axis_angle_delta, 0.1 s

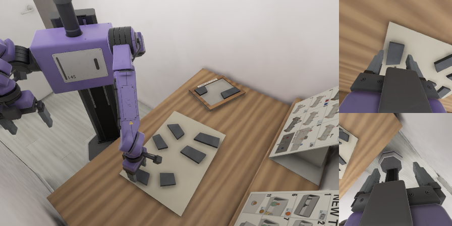R 447 -155 1073, 0 0 -100, 0 -100 0, 94. L 572 140 828, 0 0 -100, -74 67 0, 64. Base. Camera 953 143 1564, -65 21 -73, 30 95 2

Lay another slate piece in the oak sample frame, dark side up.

right position: 0.0 0.0 0.0
left position: 0.1 0.0 0.0; rotation: -0.46 -0.88 0.06 0.3
base: 0.0 0.0 0.0
